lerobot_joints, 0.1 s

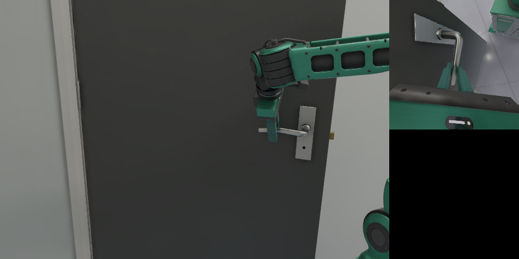R joints 34 -10 48 114 60 63 126, 623 -141 1127, 7 -51 -86, -17 84 -51, 18. Camera 234 914 1496, 51 -80 -31, -84 -54 1
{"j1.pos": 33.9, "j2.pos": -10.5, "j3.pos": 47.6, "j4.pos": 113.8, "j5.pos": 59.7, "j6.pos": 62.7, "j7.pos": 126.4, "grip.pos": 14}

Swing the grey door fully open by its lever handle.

{"j1.pos": 32.9, "j2.pos": -11.4, "j3.pos": 46.3, "j4.pos": 114.4, "j5.pos": 57.7, "j6.pos": 62.9, "j7.pos": 127.1, "grip.pos": 39}
